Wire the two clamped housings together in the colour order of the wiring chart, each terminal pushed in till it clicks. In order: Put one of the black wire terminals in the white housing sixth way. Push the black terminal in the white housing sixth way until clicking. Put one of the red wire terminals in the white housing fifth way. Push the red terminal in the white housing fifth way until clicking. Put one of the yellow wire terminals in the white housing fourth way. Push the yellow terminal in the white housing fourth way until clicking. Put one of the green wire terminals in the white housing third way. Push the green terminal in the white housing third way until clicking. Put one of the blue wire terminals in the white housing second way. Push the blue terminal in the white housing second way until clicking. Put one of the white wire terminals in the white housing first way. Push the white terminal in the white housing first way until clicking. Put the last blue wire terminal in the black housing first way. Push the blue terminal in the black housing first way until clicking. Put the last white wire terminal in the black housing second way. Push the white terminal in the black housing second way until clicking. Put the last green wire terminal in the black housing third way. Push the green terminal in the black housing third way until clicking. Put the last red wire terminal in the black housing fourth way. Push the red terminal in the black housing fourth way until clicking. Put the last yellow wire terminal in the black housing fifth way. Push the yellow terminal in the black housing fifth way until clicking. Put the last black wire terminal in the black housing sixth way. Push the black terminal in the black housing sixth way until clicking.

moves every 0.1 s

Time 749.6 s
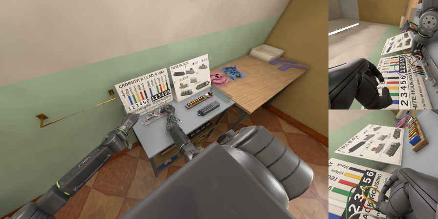C550 R504658394432493573571521567000t515534590i516545592m505538552r492536547l482536543e538625284 L457631343483563576434550444006t515474590i515447592m505463562r492466556l482467549e410605234 E466550

R501501498500482486500t501513492i503487492
R501500498499478482500t501512493i503488492
R501500497499475480500
R501500496499473478500
R501500496499473479500t500511493i502489493
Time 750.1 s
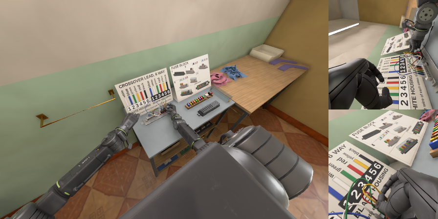C550 R504659393415510552552507585000t516533591i516545592m505538552r492536547l482536543e554623289 L457631343483563576434550444006t515474590i515447592m505463562r492466556l482467549e410605234 E466550

R501500496499475480500
R502502496499482485500
hold
R502503498
R500503499
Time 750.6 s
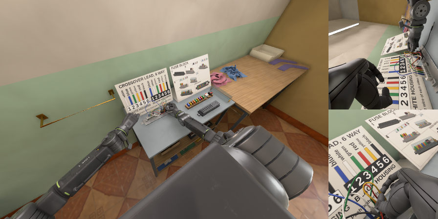C550 R503659392409527532533500594000t516533591i517545592m505538552r492536547l482536543e567616298 L457631343483563576434550444006t515474590i515447592m505463562r492466556l482467549e410605234 E466550

R500504499
hold
R501502498
hold
hold
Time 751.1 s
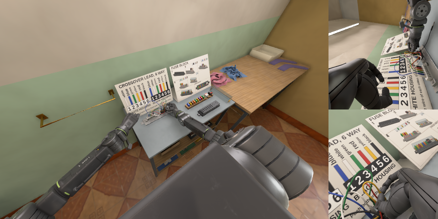C550 R503660392409527531532499595000t516533591i517545592m505538552r492536547l482536543e567616299 L457631343483563576434550444006t515474590i515447592m505463562r492466556l482467549e410605234 E466550

hold
R501501499t500510494i501490494
R501500499t499508496i500492496
Rt499506496i500494496
Rt499505497i501495496m500499501r500500501
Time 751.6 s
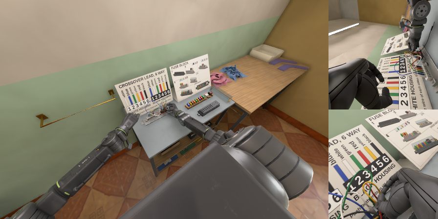C550 R503660392409527531532499595000t516533591i515545593m505538552r492536547l482536543e567615299 L457631343483563576434550444006t515474590i515447592m505463562r492466556l482467549e410605234 E466550

Rt499504498i501496497m500499502r500499501l501499501
R500499498t499503499m500499503r500499502l501499502
Ri501496498m500500503r500499503
R500499499m500500503l500499502
R500498499t499503498i501497498m500500503r500499503l500499502
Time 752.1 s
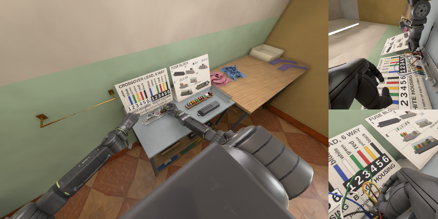C550 R503660392409527531532500595000t516532591i516546592m505537556r492535550l482534545e567615298 L457631343483563576434550444006t515474590i515447592m505463562r492466556l482467549e410605234 E466550

R499497499m500499503l500499502
R499494499r500499502
R499492499t499503499m500500502l500500501
R499490499i500498499r500500501l500500501
R498489499
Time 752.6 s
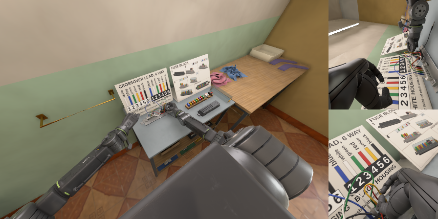C550 R503659392409527531532500595000t514531592i516546592m505537559r492534552l482533547e568616297 L457631343483563576434550444006t515474590i515447592m505463562r492466556l482467549e410605234 E466550

Rm500500501r500500501
R498495499
Rt501501499l500500501
hold
hold
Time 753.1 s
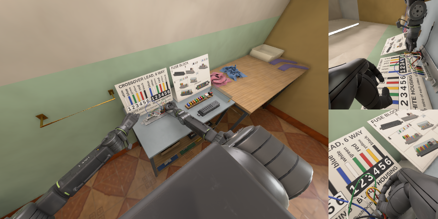C550 R503657392409527531532500595000t515533591i516545592m505537560r492534553l482533549e568616297 L457631343483563576434550444006t515474590i515447592m505463562r492466556l482467549e410605234 E466550

hold
Rt500503498i500497498
Rt501506497i501494497m500500498r499501498l501500498
Rt501507496m500500497r500500498
R500499499i501494496r500500498
R500501499i501494496m500500497r500500498l500500498
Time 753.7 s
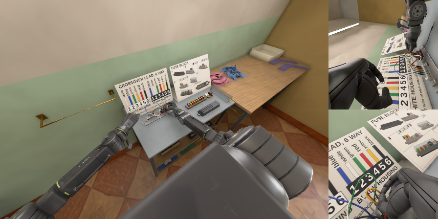C550 R503657392409527531532500595000t514534590i516544591m506537557r492534551l482533547e568616297 L457631343483563576434550444006t515474590i515447592m505463562r492466556l482467549e410605234 E466550

R501503498t501507496i501493496r500500498
R501505498m500500497r500500498l500500498
R502507498t501504498i501496498r500500498l500501498
R501509498m500501499r500501499l500501499
R501510498m500500501
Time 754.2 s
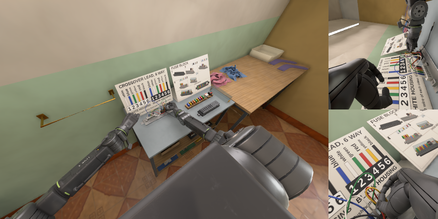C550 R503658393409527531532499595000t516533590i516544591m506537554r492535549l482534544e567615299 L457631344483563576434550444006t515474590i515447592m505463562r492466556l482467549e410605235 E466550

R501510498m500500502r500501501l500500501
R501511498m500500502r500500502
Rm500500502l500499502
hold
Rr500500501
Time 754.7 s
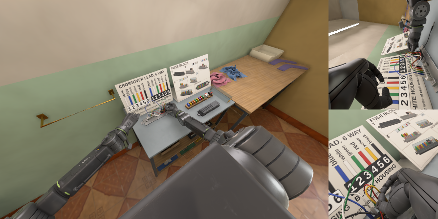C550 R503660393409527531532499595000t516533590i516544591m506537557r492535551l482533546e567615299 L457631344483563576434550444006t515474590i515447592m505463562r492466556l482467549e410605235 E466550

Rm500500501
hold
hold
R501506498
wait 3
R501503499
R501500499
R501498499
R501497499
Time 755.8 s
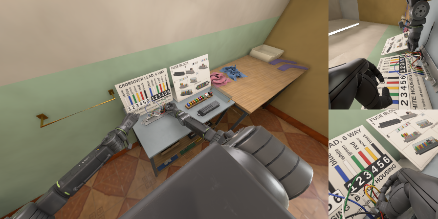C550 R503659392409527531532499595000t515533590i516544591m506537558r492535551l482533546e567615299 L457631344483563576434550444006t515474590i515447592m505463562r492466556l482467549e410605234 E466550

R501496499
R500496498
R500496498
Rt500506497i501495497m500500499
Rr499500499l501501499
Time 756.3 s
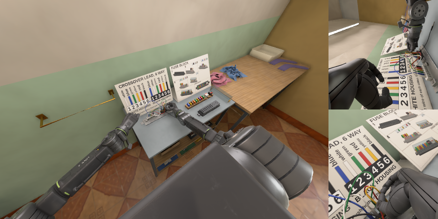C550 R503659392409528531532500595000t515533591i516544592m506537558r492535551l482533546e568616297 L457631343483563576434550444006t515474590i515447592m505463562r492466556l482467549e410605234 E466550

Rt500507496i500494496m500500498
Rt500508496i500493496
Ri501492495r500500499l500500499
Rt501509495
Rt501508495i501493495
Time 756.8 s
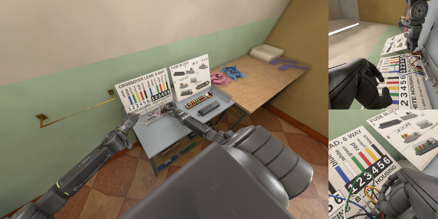C550 R503658392409527531532500595000t516534591i518544592m506537556r491535550l482534545e568616297 L457631343483563576434550444006t515474590i515447592m505463562r492466556l482467549e410605234 E466550

Rt499502497i499499497m500500503r500500502l500500501
Rt499495499i497506499m500500505r500500503l500500503
Rt498493500i495509501m500500505l500499503
Rt499493500i497509501m500500504
Ri498505501r500500502l500500501
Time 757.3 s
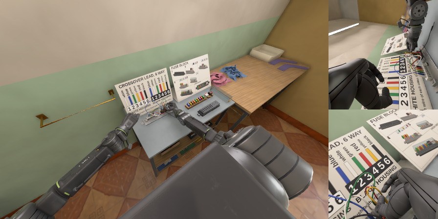C550 R503658392409527531532500595003t514528590i515551592m506537561r491535553l482533548e568616298 L457631343483563576434550444006t515474590i515447592m505463562r492466556l482467549e410605234 E466550

Rt500499500l500500501
Rl500500501
R503499498r500500501
R508497496500499500500l501500501
R515493495500498499500
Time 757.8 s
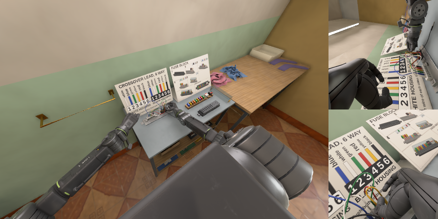C550 R504658392409527531532500595006t514526590i515553592m506537562r492535554l482533549e569615297 L457631343483563576434550444006t515474590i515447592m505463562r492466556l482467549e410605234 E466550

R521489494499498497500r500499501
R527482492497498493500
R532474489495498487500
R531470485493501481500
R527471479491506475500e516506463
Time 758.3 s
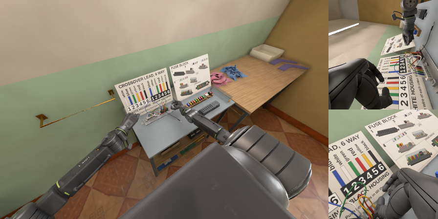C550 R515652389412539527530501595005t514527590i515553592m506537562r492534555l482533550e581611293 L457631343483563576434550444006t515474590i515447592m505463562r492466556l482467549e410605234 E466550

R523477475490511472500e497518457
R521483473490516470500e483523460
R519488473490519470500e474523467
R516492473490521470500e470521476
R514496472490522471500e469518484
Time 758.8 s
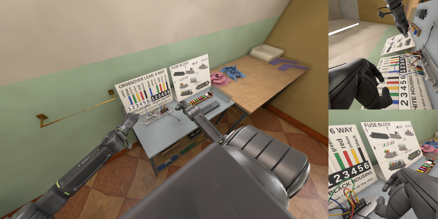C550 R524646379441574533548498588005t514527590i515553592m506537562r492534555l482533550e577618278 L457631343483563576434550444006t515474590i515447592m505463562r492466556l482467549e410605234 E466550

R513501471491522471500
R512510470491522472500
R512523469491521473500e462515486
R511533471492518476500e461514483
R509538473493514480500
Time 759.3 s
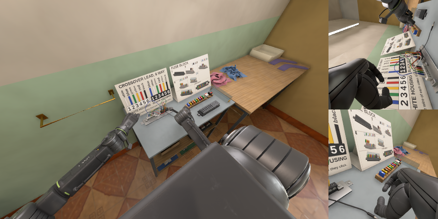C550 R531652368482592534568486572005t514527590i515553592m506537562r492534555l482533550e564624272 L457631343483563576434550444006t515474590i515447592m505463562r492466556l482467549e410605234 E466550

R506533480495510485500
R503521487
hold
hold
hold
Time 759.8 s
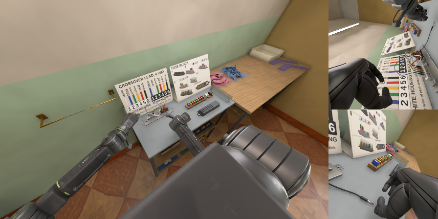C550 R533661363498595531572480567005t514527590i515553592m506537562r492534555l482533550e559626269 L457631343483563576434550444006t515474590i515447592m505463562r492466556l482467549e410605234 E466550

hold
R496509509489499499500t500499500
R492517519480499498500t500503499i500497499m500500499e471501534
R490523524475498498500t500501500i500499500m499500500e457500540
R490525522476498498500t501504499i501496499m500500499r500500499e453498535
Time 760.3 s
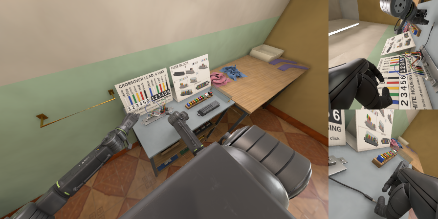C550 R531665367499599516571489569003t514528590i515551591m505537562r492534555l482533550e552626277 L457631343483563576434550444006t515474590i515447592m505463562r492466556l482467549e410605234 E466550

R492523514483498499500t500499500i500501500m500500501r500501500e465497525
R495520506490499500500i500501500r500500501
R498515501t500498501r500500501
R499512499
R500508499
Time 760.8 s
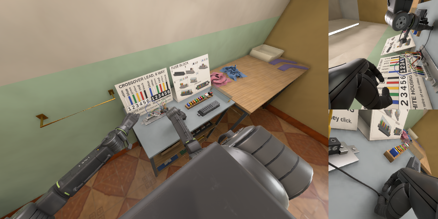C550 R530674370500600500570500571004t515527590i515552591m505537563r492534556l482533550e543626283 L457631343483563576434550444006t515474590i515447592m505463562r492466556l482467549e410605234 E466550

hold
hold
R500500499
hold
Ri500500501
hold
R500501499
hold
R500502499i499500501
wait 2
R500501499t500503500i500498501
Rt500505500i501495501
